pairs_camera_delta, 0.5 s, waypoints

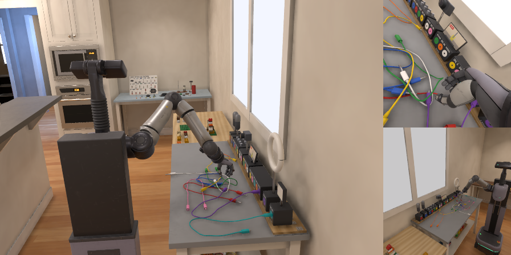R 163 236 1549, -3 91 42, 89 -16 42, 21, tips 13 23 105, 18 56 105, 4 56 106, -11 57 102. Base. Camera 1582, -4 -96 -29

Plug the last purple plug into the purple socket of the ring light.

position x=-12 y=+18 z=-22 rotation rx=+3.5 ry=+36.2 rz=+11.7 grip=-1 thumb thumb_x=+0 thumb_y=+0 thumb_z=+0 index index_x=+0 index_y=+0 index_z=+0 middle middle_x=-1 middle_y=+0 middle_z=+0 ring ring_x=+0 ring_y=+0 ring_z=+0 | base forward=+0 left=+0 turn_left=+0.0
